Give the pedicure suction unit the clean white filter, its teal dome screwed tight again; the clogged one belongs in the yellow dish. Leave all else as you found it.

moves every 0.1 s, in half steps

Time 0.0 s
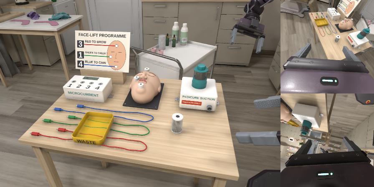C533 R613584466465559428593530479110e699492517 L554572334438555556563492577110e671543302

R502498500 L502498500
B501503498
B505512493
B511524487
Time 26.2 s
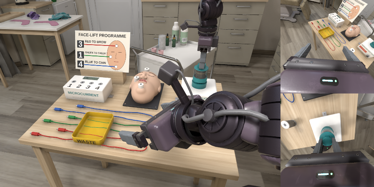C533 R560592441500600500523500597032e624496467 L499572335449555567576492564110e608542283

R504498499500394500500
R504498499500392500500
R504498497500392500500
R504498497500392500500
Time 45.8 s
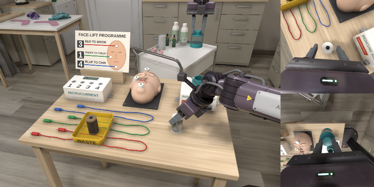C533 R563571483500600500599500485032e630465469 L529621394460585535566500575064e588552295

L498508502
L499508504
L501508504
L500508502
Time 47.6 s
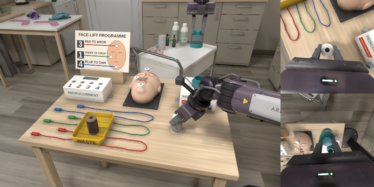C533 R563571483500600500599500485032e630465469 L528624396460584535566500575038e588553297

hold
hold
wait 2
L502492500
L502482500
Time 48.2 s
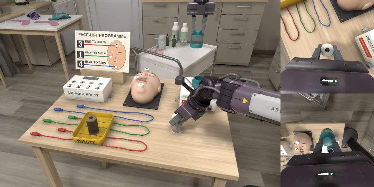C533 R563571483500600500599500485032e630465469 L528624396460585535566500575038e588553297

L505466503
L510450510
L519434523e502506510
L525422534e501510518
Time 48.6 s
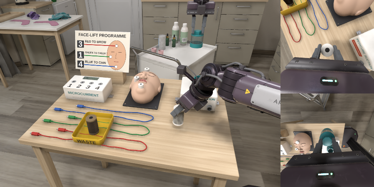C533 R563571483500600500599500485032e630465469 L529614398460585535566500575038e588553297

L531416545500504500500e495514527
L535416555500510500500e493516536
L540426560500522500500e509524549
L542438563500536500500e526528562
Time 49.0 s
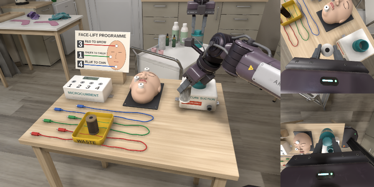C533 R563571483500600500599500485032e630465469 L537596410463585539572500569038e588556303

L547450566500544500500e538530580
L550462570500548500500e538528595
L552476572500542500500e521520588
L550486572500530500500e499512571
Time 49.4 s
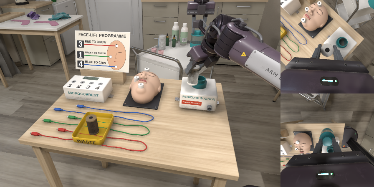C533 R563571483500600500599500485032e630465469 L547588425477585548591501542038e594561320

L548494572502516500500
L547502566
L539510554
L528514540500500500500
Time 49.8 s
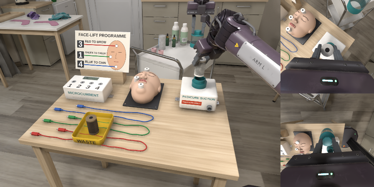C533 R563571483500600500599500485032e630465469 L557588440481584550594500535038e585561327

L519516523
L510518510
L504514501
L502508498
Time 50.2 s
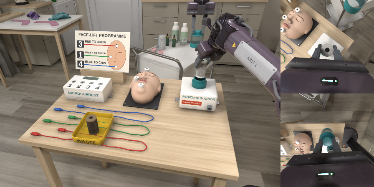C533 R563571483500600500599500485032e630465469 L559592443481585550594500535038e580560328

hold
L502500498
hold
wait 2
L502504498
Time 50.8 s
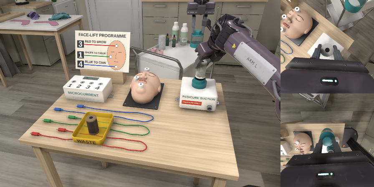C533 R563571483500600500599500485032e630465469 L559592443481585550594500535038e580560328

L500508498
L500510498
L502510498
L502510500
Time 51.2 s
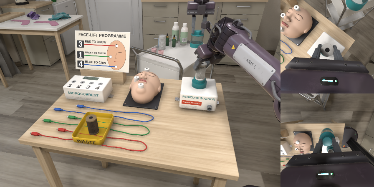C533 R563571483500600500599500485032e630465469 L559595443481585550594500535038e579560327

L502510500
L502510498
L502510498
L502512500
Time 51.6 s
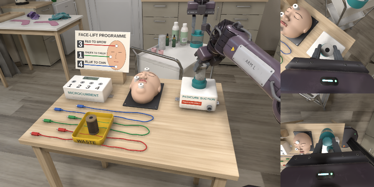C533 R563571483500600500599500485032e630465469 L559597443481584550594500535038e578559327

L502514500
L502514498e505502503
L502514498e507502503
L502514500e501500504
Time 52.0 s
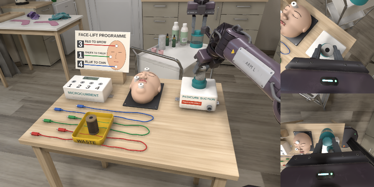C533 R563571483500600500599500485032e630465469 L559599443481584550594500535038e578559326

L502512500e497498505
L502512498e497500505
L502514498e496500503
L502514498e497500505
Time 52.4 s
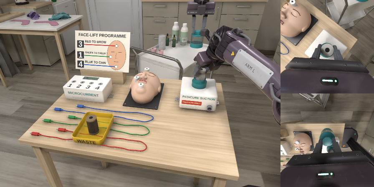C533 R563571483500600500599500485032e630465469 L559602443481584550594500535038e577559326

L502512500e497498505
L502512500e497500505
L502510498e499500504
L502510498e499500504
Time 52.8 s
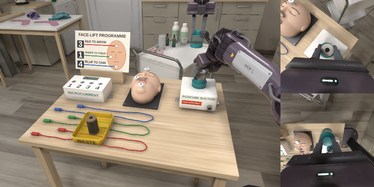C533 R563571483500600500599500485032e630465469 L559603443481584550594500535038e576559326

L502512498
L502514498
L500500498
hold
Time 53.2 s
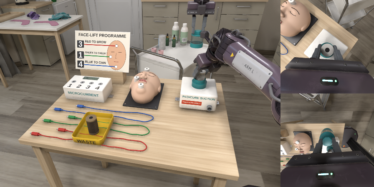C533 R563571483500600500599500485032e630465469 L559603443481585550594500535038e576559326

hold
hold
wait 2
L502500498500500500520
hold
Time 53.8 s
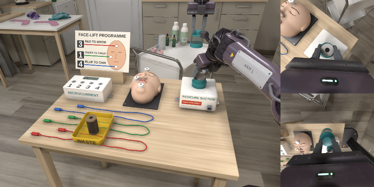C533 R563571483500600500599500485032e630465469 L559603443481585550594500535038e576559326

hold
hold
L502498500
hold
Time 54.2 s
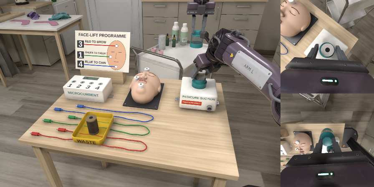C533 R563571483500600500599500485032e630465469 L559603443481585550594500535058e576559326

L502494498500500500517
L503488493
L506478487
L508466478
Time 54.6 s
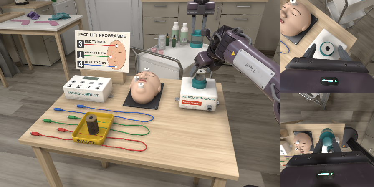C533 R563571483500600500599500485032e630465469 L559600441481585550594500535075e577559325

L505458471500496500500
L491456463500492500500
R502498491500498500500 L471460455502488500500
R501498482500496500500 L448466451502482502500e531502480
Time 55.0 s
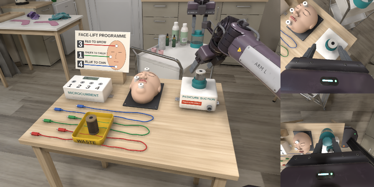C533 R563571482500600500599500486032e630465469 L555591433478584549591499542075e582559319

R499496462500492500500 L429472446500478502500e530502486
R497496440500488500500 L418476442502474502500e525502491
R497496417500482500500 L413478439502472502500
R496496403500480500500 L411478439502472502500
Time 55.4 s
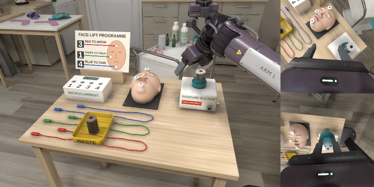C533 R562570468500600500600500497032e629463467 L536586420468583545581500559075e588560316

R494496395500478500500 L411478439500472502500
R495498397500478500500 L412476441500474502500
R497502407500480500500 L419478446502474502500e506504521
R498508425498484500500 L430482452502476502500e499502516
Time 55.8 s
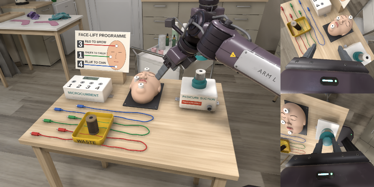C533 R560571446500600501599500513032e624461461 L517582408459582539568499574075e592561320

R500516447498488500500 L444484462500482502500e492502514
R503524471500492502500 L463488474500488502500e490502510
R504532487 L481492487e489502504
R504536497 L495494495498498502500e492500500
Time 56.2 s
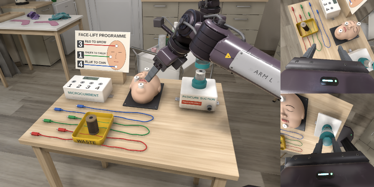C533 R560577440500600500598500518032e620464459 L509580403455582536562499579075e592561322

R502536502 Le494500499
R504538499
R504534499
R502530500
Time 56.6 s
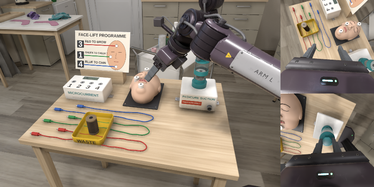C533 R560585440500600500598500517032e618469458 L509579403455582535562500579075e592561322

R504524499
R504516501
R504508501
hold
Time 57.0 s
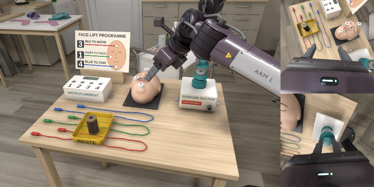C533 R560589440500600500598500517032e617472458 L509579403455582535562500579075e591561322

R502500500
hold
hold
R504502499
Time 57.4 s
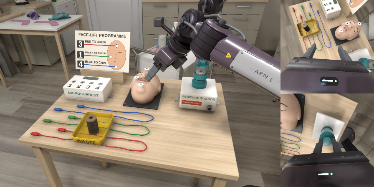C533 R559589440500600500598500517032e617472458 L509580403455582535562500579075e591561322

R504506501
R504508501500508500500
R504508499498516500500
R504508499498526500500
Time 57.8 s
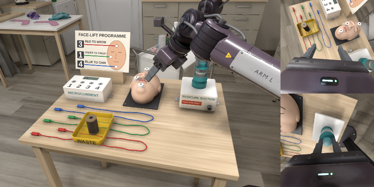C533 R560591440500600500600500509032e617474459 L509580403455582535562500579075e591561322

R504506501500538500500
R506502501502566498500
R506502501500594500500
R506502501500606500500 L504498501
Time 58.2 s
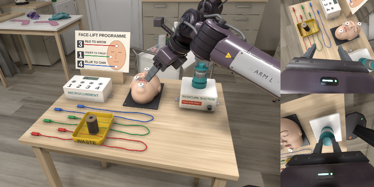C533 R559591440500600500589500454032e618479461 L509580403455582535562500579075e591561322

R506502501500608500500
R508502500500610500500
R508502500500610500500
R508502500500610500500
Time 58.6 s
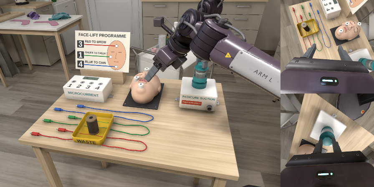C533 R559591441500600500527500404032e621487465 L509580403455582535562500579075e591561321

R508502500500610500500
R508502499500608498500
R510502498500608498500
R510502498500608500500
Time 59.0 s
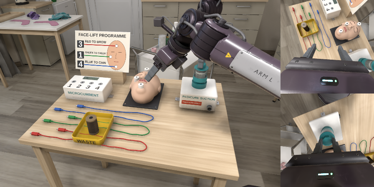C533 R559591441500600501447500415032e623494466 L509580403455582535562500579075e591561321

R509502496500608500500e506528501
R507502497498610498500e502514498
R507500497498610498500e502510498
R507500497498608500500e498502498
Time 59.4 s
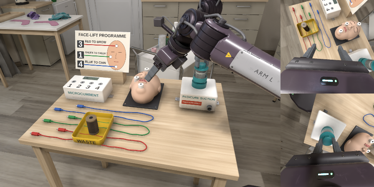C533 R559592441500600500402500481032e624498467 L509580403455582535562500579075e591561321

R507500497500608500500e495500497
R507500497500608500500e495500497
R506500497498608500500e502506500
R505500495498610500500e500504498
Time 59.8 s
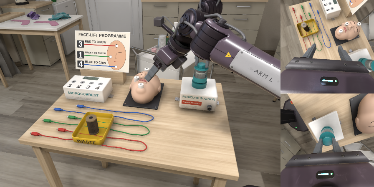C533 R560592441500600500420500560032e624497467 L509579403455582535562500579075e591561321

R506500497500610500500e500500498
R506500497500608500500e495500497
R504500497500608500500e500500498
R504500497500608500500e500502498
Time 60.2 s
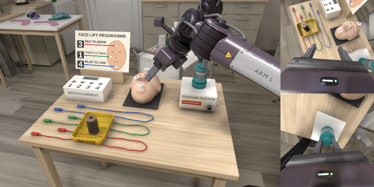C533 R560592441500600500490500600031e624497467 L509579403455582535562500579075e591561321

R504500497500602500514e493500495
R504500499500572500500
R504500499500538500518
hold
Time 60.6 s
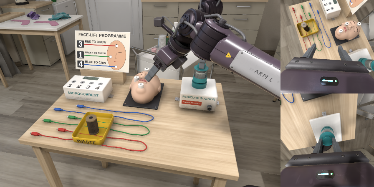C533 R560592440500600500535500594040e624498467 L509579403455582535562500579075e591561322

R504500499500504500500
hold
R502498500500492500500
R502498500500452500500
